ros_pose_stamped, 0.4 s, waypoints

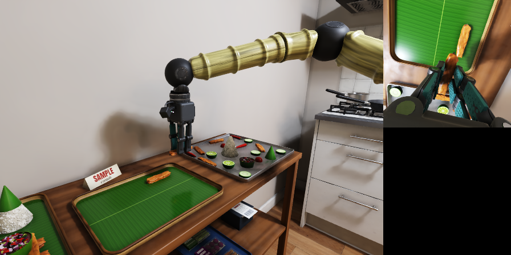R 849 -177 958, 0 -1 -100, 94 -35 0, 21. Camera 490 369 1195, 49 -83 -26, -86 -50 0
pose: {position: {x: 0.8491, y: -0.1772, z: 0.9577}, orientation: {x: 0.822, y: 0.569, z: -0.003, w: 0.005}}
gripper: {position: 0.0207}

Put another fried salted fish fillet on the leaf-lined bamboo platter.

pose: {position: {x: 0.8563, y: -0.1119, z: 0.9081}, orientation: {x: 0.802, y: 0.598, z: -0.001, w: 0.004}}
gripper: {position: 0.0187}
